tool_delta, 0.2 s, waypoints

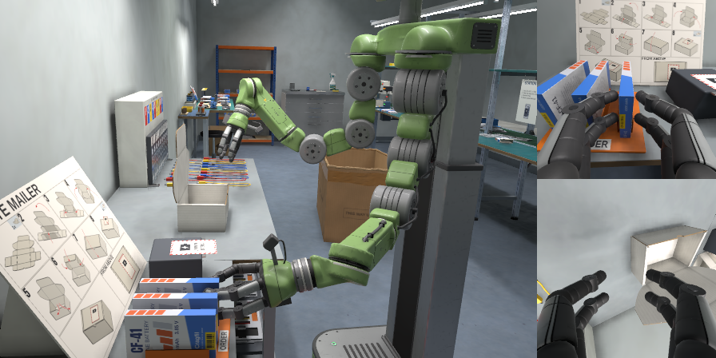R -138 314 1488, -31 86 -40, 2 -41 -91, 55, tips 18 -36 147, 18 35 146, -18 35 146, -18 -35 147. L -88 414 720, -97 24 -5, -6 0 100, 23, tips 19 20 147, 18 -19 147, -18 -20 147, -18 20 147. Base. Camera 478, 1 26 97, 100 -3 0

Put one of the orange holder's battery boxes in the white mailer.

R500500500500500500529t500483500i500517500m500517500r500483500 L500497500500500500491t500495500i500506500m500506500r500494500 B500500500
